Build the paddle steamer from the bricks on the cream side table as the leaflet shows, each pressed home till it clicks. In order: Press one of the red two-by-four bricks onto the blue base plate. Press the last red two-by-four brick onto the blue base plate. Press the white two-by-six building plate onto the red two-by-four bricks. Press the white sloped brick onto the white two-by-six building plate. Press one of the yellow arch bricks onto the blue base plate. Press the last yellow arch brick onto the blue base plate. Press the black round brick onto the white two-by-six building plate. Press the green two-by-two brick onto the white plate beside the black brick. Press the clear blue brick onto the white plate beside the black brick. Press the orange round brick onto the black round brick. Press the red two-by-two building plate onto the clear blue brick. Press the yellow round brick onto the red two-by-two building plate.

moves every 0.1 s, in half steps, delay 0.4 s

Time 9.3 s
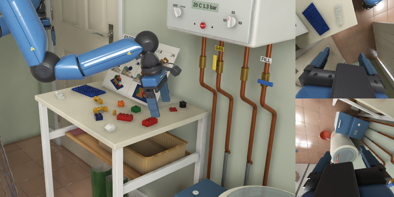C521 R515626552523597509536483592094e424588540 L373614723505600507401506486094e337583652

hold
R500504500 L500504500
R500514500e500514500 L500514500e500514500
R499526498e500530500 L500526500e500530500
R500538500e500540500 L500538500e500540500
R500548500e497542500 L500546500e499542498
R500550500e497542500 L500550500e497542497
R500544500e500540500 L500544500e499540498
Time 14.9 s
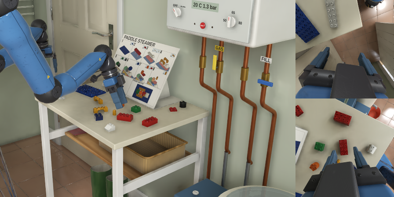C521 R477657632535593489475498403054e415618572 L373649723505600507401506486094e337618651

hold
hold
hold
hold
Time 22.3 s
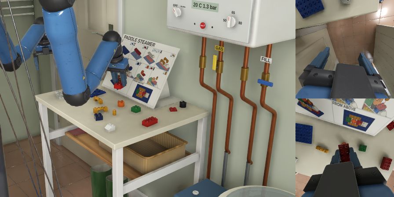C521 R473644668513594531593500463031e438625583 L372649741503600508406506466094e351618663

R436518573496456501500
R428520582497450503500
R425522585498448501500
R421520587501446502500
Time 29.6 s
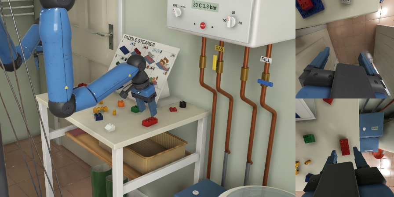C521 R504658620522595524574500432054e430627563 L372649741503600508406506466094e351618663

R509536508
R509538508
R506532508
R505522506
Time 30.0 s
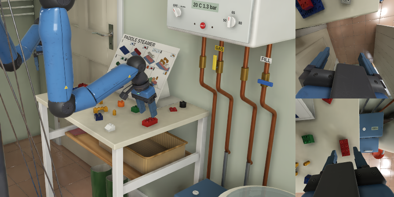C521 R505660621522595524574500432054e429627562 L372649741503600508406506466094e351618663

R503512503
hold
hold
R500500500500500500460
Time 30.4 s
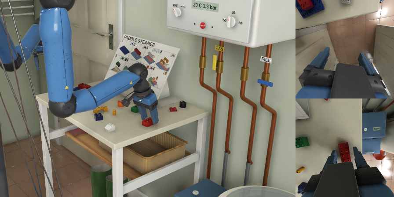C521 R507668623522595523574500432054e430627563 L372649741503600508406506466094e351618663

R500500500500500500460
R500500500500500500460
hold
R500498500500500500460
R500498500500500500469
hold
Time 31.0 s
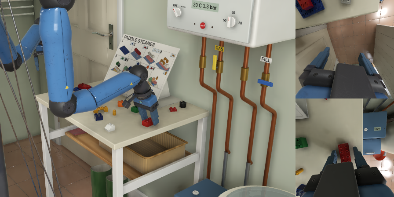C521 R507669623522595524574500432054e430627563 L372649741503600508406506466094e351618663

hold
hold
R499500498
hold
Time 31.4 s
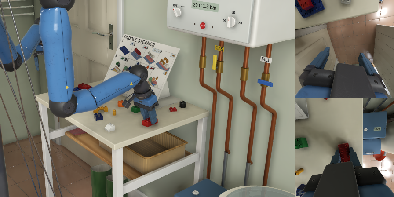C521 R507669623522595524574500432031e430627563 L372649741503600508406506466094e351618663

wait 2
R500476503
R493452511498496501500
R472450533497484503500
R453460556494472502500
R439470578494462502500
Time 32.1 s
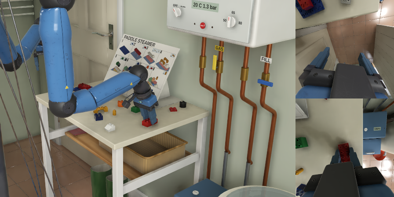C521 R507669623522595524574500432031e430627563 L372649741503600508406506466094e351618663

R428480589494456502500
R425488595494454502500
R425490595495452504500
R423492596498452504500
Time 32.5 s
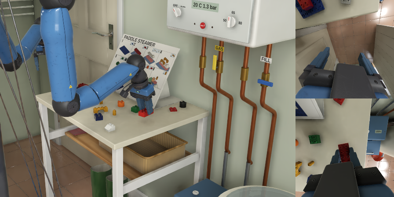C521 R501659630519595523581499441031e433627566 L372649741503600508406506466094e351618663

R423496596498452504500
R423496596500452503500
R425496595500454503500
R423498596503452503500
